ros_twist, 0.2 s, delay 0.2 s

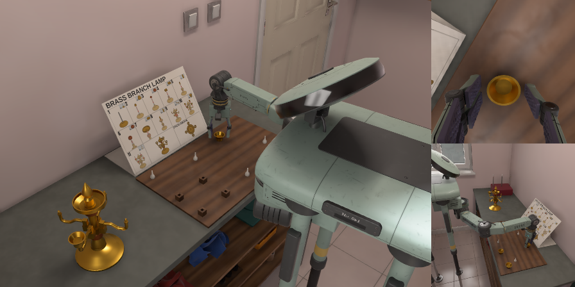R 693 -395 866, 0 0 -100, -88 -48 0, 60. Base. Camera -133 840 1903, 45 -67 -59, -82 -57 2

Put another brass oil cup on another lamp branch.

twist: {linear: {x: 0.000, y: -0.001, z: 0.002}, angular: {x: 0.00, y: 0.00, z: 0.00}}
gripper: {position: 0.036}
cmd_vel: {linear: {x: 0.000, y: 0.000}, angular: {z: 0.00}}
